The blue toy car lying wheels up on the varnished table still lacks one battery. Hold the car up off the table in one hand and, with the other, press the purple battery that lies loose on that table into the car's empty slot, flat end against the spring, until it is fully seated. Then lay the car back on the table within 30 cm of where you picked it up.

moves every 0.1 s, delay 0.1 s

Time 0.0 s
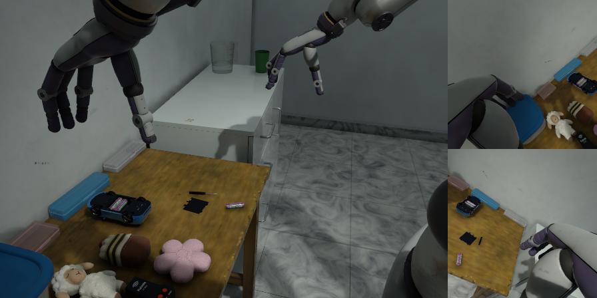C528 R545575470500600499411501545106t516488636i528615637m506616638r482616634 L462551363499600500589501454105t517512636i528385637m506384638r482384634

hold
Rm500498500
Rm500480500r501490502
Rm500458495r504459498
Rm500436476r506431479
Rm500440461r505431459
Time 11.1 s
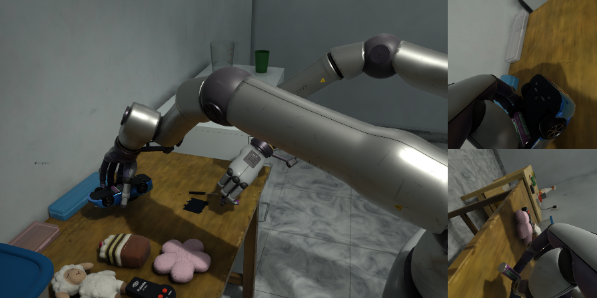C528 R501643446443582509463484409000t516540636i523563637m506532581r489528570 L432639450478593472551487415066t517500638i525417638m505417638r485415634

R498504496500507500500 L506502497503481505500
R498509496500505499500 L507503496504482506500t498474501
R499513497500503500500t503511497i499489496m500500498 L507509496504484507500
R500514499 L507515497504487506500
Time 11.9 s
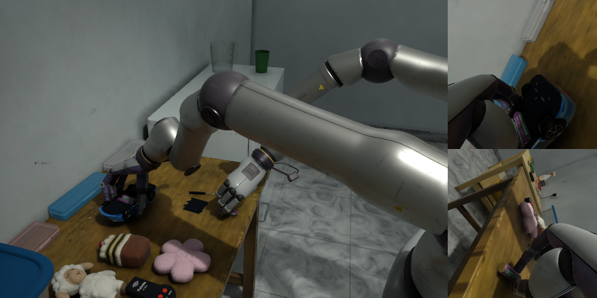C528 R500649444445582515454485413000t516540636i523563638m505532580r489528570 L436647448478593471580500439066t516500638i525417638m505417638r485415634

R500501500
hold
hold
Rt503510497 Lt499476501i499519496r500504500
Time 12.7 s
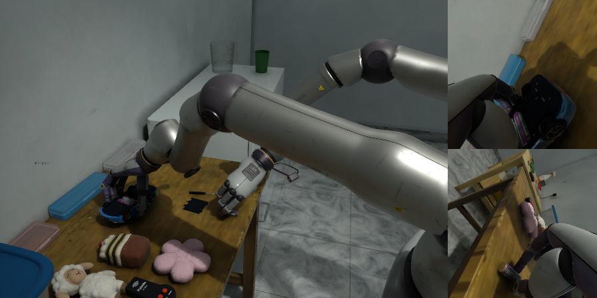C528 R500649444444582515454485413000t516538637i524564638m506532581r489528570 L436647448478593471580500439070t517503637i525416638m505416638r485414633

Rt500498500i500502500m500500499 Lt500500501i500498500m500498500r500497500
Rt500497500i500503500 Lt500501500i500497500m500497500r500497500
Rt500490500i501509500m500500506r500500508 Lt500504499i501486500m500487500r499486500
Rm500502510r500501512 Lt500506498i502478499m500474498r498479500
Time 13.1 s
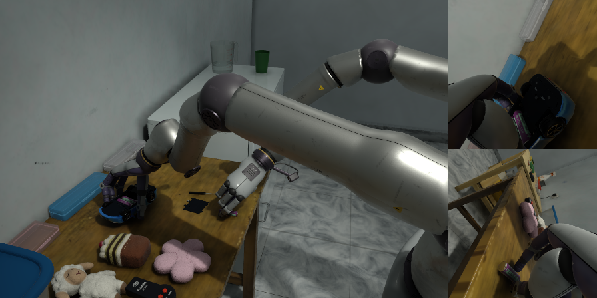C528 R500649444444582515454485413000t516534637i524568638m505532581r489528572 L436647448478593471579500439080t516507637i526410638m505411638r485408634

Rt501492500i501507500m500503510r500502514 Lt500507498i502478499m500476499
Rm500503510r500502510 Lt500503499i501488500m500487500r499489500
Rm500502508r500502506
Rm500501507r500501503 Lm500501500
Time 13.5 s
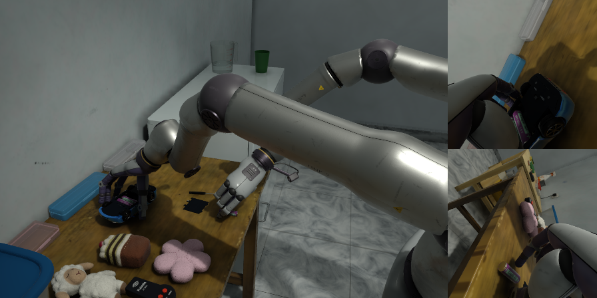C528 R500649444444582515454485413011t516528637i525575638m506535593r489530586 L436648448478593471580500439105t516513635i528389638m506388638r483390634

Rm500501504r500501502 Li500501500m500501500
hold
hold
R500495500 L499493499501500499500i500497500m500498500r500498500
R500490500500500499500 L497486499502499497500
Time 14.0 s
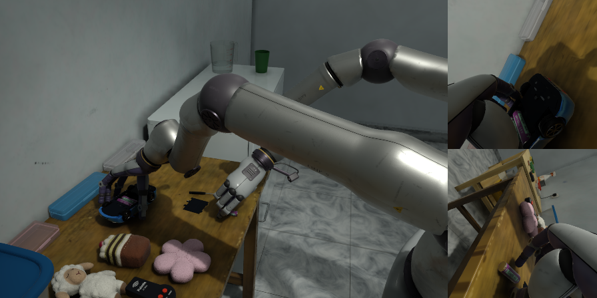C528 R500649444445582515454485413012t516527637i525575638m505536598r489531588 L436647448478593471579500439105t516512636i528390638m505389638r483389634

R500483500 L494487498505499490500t500499501m500498500
R499480500499500498500 L492493498508499485500t500498501
R498479500498499495500 L490495497512500484500
R498481501497499492500 L492496497513500486500
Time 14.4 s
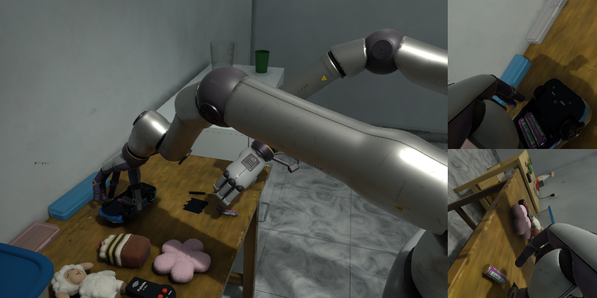C528 R500641444448584514454485413013t517527637i525575638m505536598r489531588 L433643448497598483579492439105t516511636i528387638m506387638r483387634

R498485501497499491500 L494496496513499488500
R497491501497499490500 L496497495514499489500
R497497501497500490500 L498499494515499491500
R498500500497501489500 L499500493516499491500
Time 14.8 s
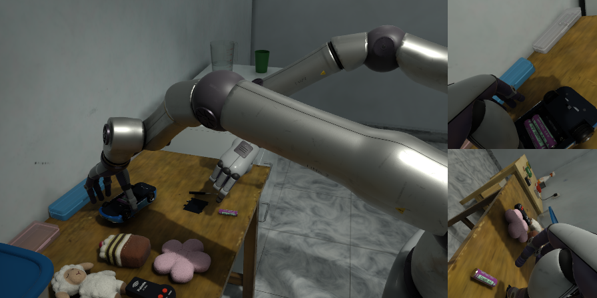C528 R499637445460591509453488413013t517527637i525575638m506536598r489531588 L432641446513599504579493439105t516510636i528387638m506387638r483387634

R498503500498501489500 L500500492516499491500
R498507500498501489500 L502501492516499492500
R498508500498501490500 L502500494516499493500
R499508500499501492500 L502500496513499494500
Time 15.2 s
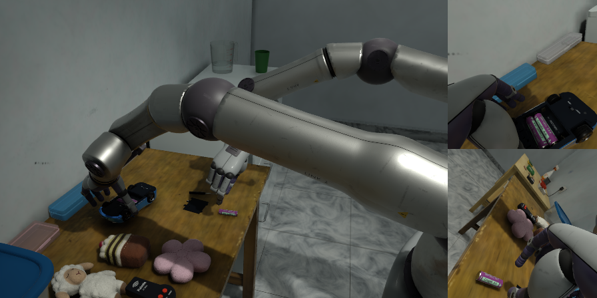C528 R499639445474596506450492414013t517527637i525575638m505536598r489531588 L432641444522594525579498439105t516510636i528387638m506387638r483387634

R500505500500501495500 L501499498509499496500
hold
R500501500500500499500
hold
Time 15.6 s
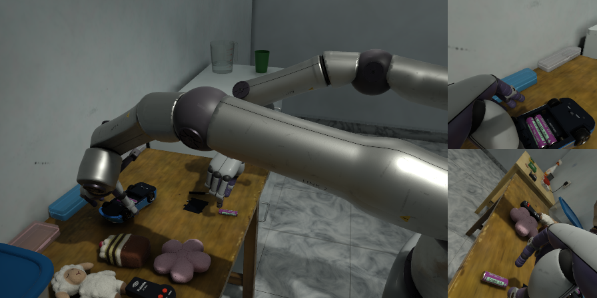C528 R499640445480598506449495414013t517527637i525575638m505536598r489531588 L432641444525590535580501440105t516510636i528387638m506387638r483387634

hold
R502509500500498501500 L501506500500498500500
R503518500500496501500 L502511500500495500500
R503519500500496500500 L502512501500495500500
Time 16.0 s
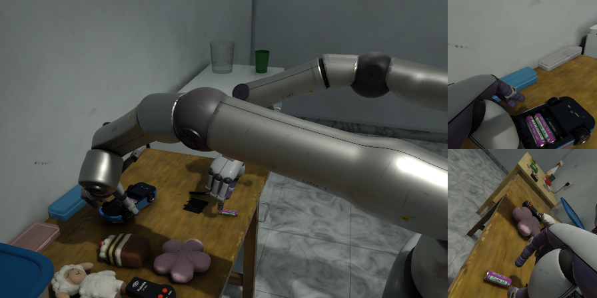C528 R500643444480598505451494413013t517527637i525575638m505536598r489531588 L432643444525590536581501442105t516510636i528387638m505387638r483387634

R502514500 L501508501500496500500
R500508500 L501505500
hold
L499500500
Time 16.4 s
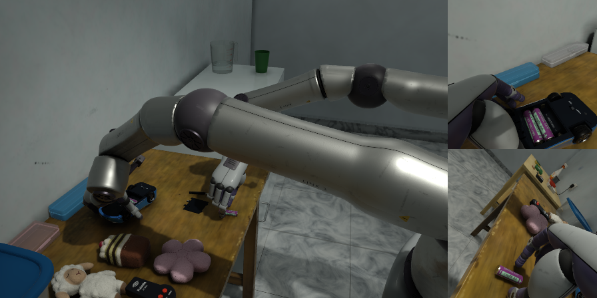C528 R500649444480598504453494412013t517527637i525575638m505536598r489531588 L433646444523590537584500446105t516510636i528387638m506387638r483387634

R500499500
hold
hold
R500501500
R500504500
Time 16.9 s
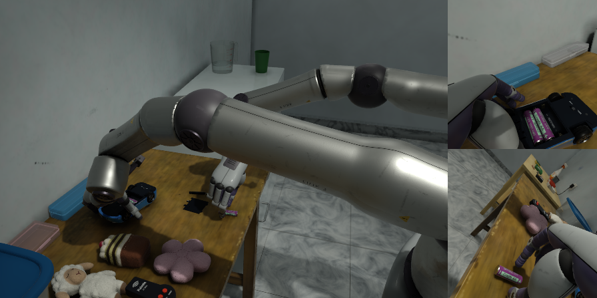C528 R500648444480598505453494412013t517527637i525575638m505536598r489531588 L433646444523590537584500446105t516510636i528387638m505387638r483387634

R500506500
R500506500
R500500500
hold
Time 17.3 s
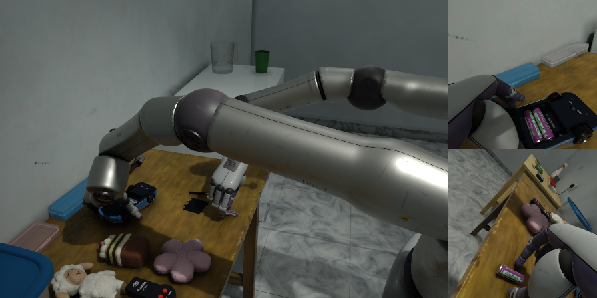C528 R500650444480598505453495412012t517527637i525575638m505536598r489531588 L433646444523590537584500446105t516510636i528387638m505387638r483387634

hold
hold
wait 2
Rt500501500 Lt500497501m500501500r500501500
Rt500504500i500496500 Lt500493501i500504500m500505500r500504500
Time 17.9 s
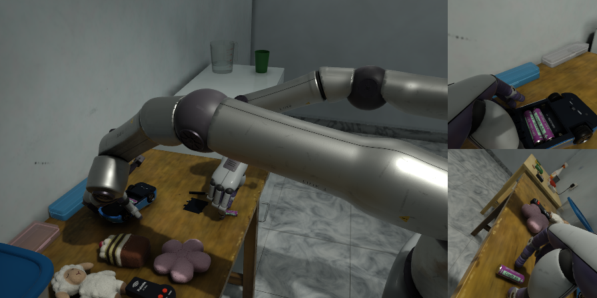C528 R500650444480598505453495412013t517527637i525575638m506536598r489531588 L433646444523590537584500446105t516510636i528387638m506387638r483387634

hold
Rt500504500 Lt500496500i500504500m500505500r500504500
Rt500504500i500496500 Lt500498500i500504500m500505500r500504500
Rt500504500i500496500 Lt500497500i500505500m500505500r500505500
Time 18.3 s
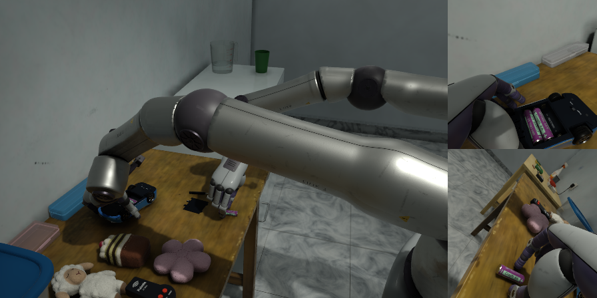C528 R500650444480598505453494412007t517530637i524572638m506536598r489531588 L433646444523590537584500446095t517504637i528391638m506392638r483391634

Lm500505500r500505500
Rt500504500i500496500 Lt500497500i500504500m500505500r500505500
Ri500496500 Lt500497500i500504500m500505500r500505500
Rt500504500i500496500 Li500504500m500505500r500505500
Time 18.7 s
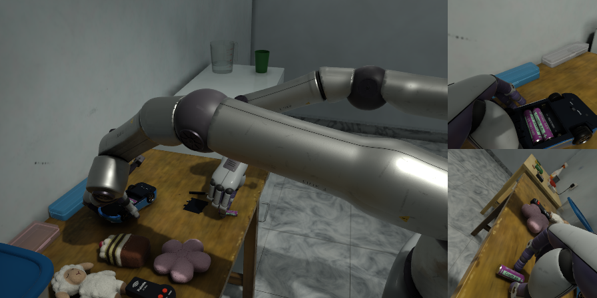C528 R500650444480598505453494412001t517534637i524568638m506536598r489531588 L433646444523590537584500446087t517501637i527397638m506398638r484397634

Rt499504500i499496500 Lt500497500i500504500m500505500r500505500
Rt499504500i499496500 Li500504500m500505500r500505500
Rt500501500i500499500 Lt500498500i500504500m500505500r500505500
Rt500506498i499495498m500499498r500499498 Lt500497500i500504500m500505500r500505500
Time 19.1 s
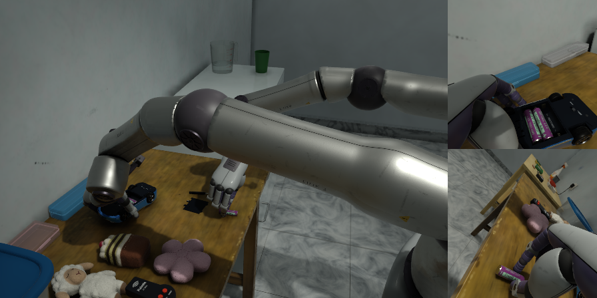C528 R500650444480598505453494412000t517537637i524564638m505537598r489531588 L433646444523590537584500446078t517498637i527401638m506404638r484403634

Rt501510496i500491496m500498495r500498495 Li500504500m500505500r500505500
Rt501512496i499490496 Li500504500m500505500r500505500
Rt501512496i499490496m500498495r500499495 Lt500503500i500504500m500501500r500505500
Rm500498495r500499495 Li500504500r500505500
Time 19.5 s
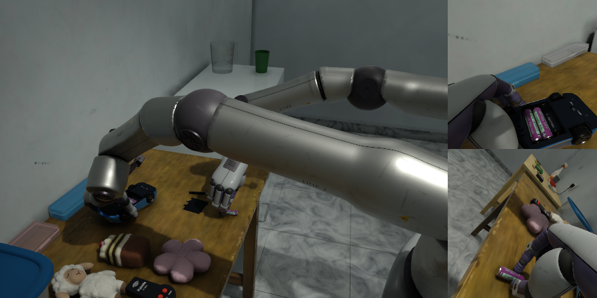C528 R500650444480598505453494412000t517538636i523562637m506536596r489529584 L433646444523590537584500446072t517496637i526406638m505409638r485409634

Rm500498495r500499495 Li500505500m500499500r500505500
Rt501511497m500498495r500499495 Lt500502500i500505500r500505500
Rm500498495r500499495 Li500505500r500499500
Rm500498495r500499495 Lt500502500i500505500
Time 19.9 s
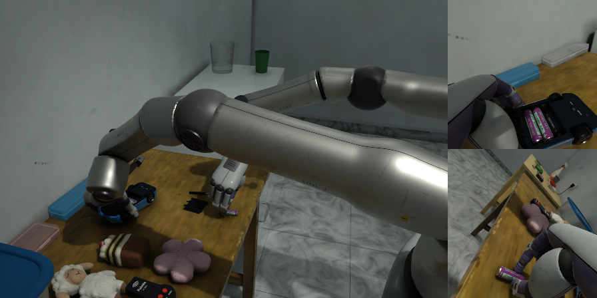C528 R500650444480598505453494412000t517539636i523562637m506534592r489528578 L433646444523590537584500446073t517499637i526412638m506409638r485414634

Rm500498495r500500495 Lt500497500i500501499m500502499r500501500
Lt500484501i500507499m500505499
Rm500499495r500501497 Lt501473500i499513498m500509499r500504499
Lt501470499i499517498m500509499r500505499
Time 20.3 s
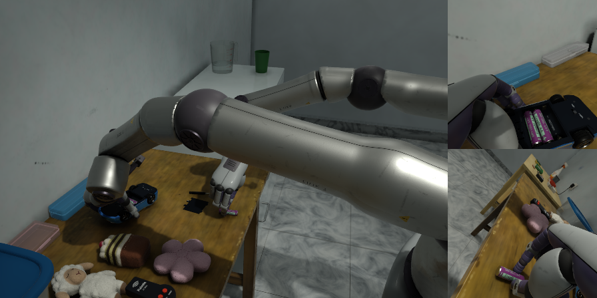C528 R500650444480598505453494412000t517539636i523562637m505533589r489528572 L433646444523590537584500446070t517499637i526414638m506410637r485413634

Rm500499495 Lt501470498i498519497m500509499r500506499
Rt502511497m500499495 Lt501470498i498519496m500509498
hold
Ri499490496m500499495
hold
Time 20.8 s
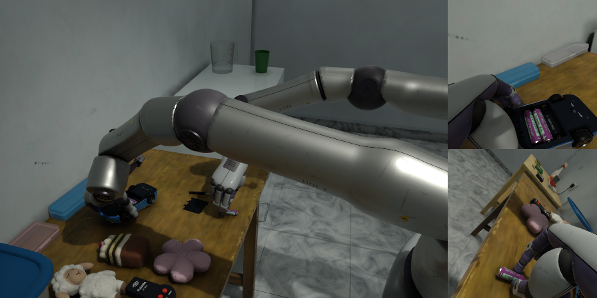C528 R500650444480598505453494412000t516539636i523562637m506532582r489528571 L433646444523590537584500446066t517497637i526415638m505413638r485415634

R501500500m500500496
R502492502 L500492500
R503481504500502499500 L501483500
R512477515501508495500t502507498i500494498 L508473501499504500500
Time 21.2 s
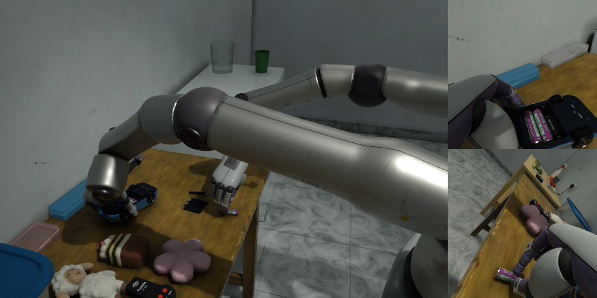C528 R501646445480598505452495412000t517544635i523556635m505532580r489528571 L433642444523590537584501446066t516497637i526415638m506413637r485415634

R523480528502515491500t500504499i500497499m500500499 L517470501498510499500
R530481533503518489500t499495502i500507503m500501509r500500509 L526473501498515499500
R522486522503513492500t499499502i500503503m500504519r500502517 L522485500499512499500
R508494507501505497500t499501501i500502502
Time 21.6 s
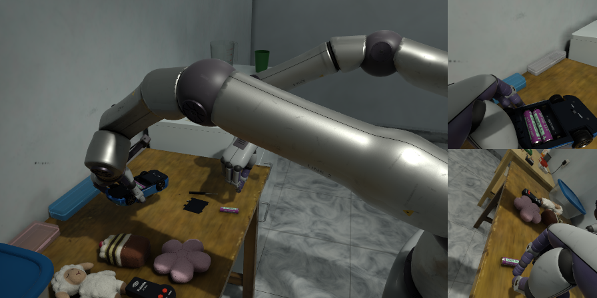C528 R511638456494599510435504424000t517542636i523559637m506533583r489528575 L441632444529591531575499433066t516497637i526415638m505413637r485415634

Rt499504500i499497500 L501500500
Rt499502500i500496500r500501503
R499499499500499500500t499502499i500498499m500501503r500501500
R493494494499495502500t498498500i500503500
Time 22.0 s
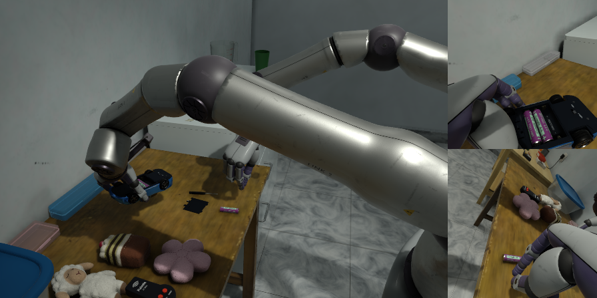C528 R512638457495599511434505425000t518543637i523557638m506535595r489530588 L442632444530591530573498432066t516497637i526415638m506413637r485415634

R486491488498490505500t498490500i501514501r500501500
R480499482498485507500t498484500i501517500m500501503r500500501
R476510478498482508500t498485500
R482518482498486507500t499491500
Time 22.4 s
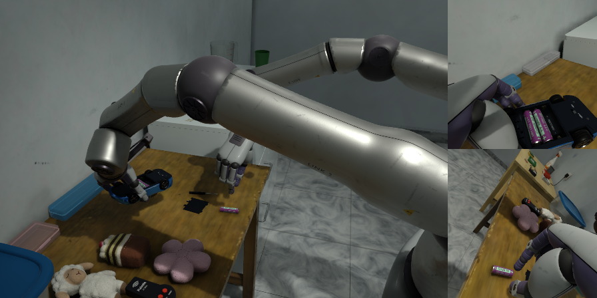C528 R505637451486599507448499415005t517533637i524571638m506536597r489531588 L442632444530591530573498432066t516497637i526415638m505413637r485415634

R490520489499492505500i500502500
R496513496500497502500
hold
hold
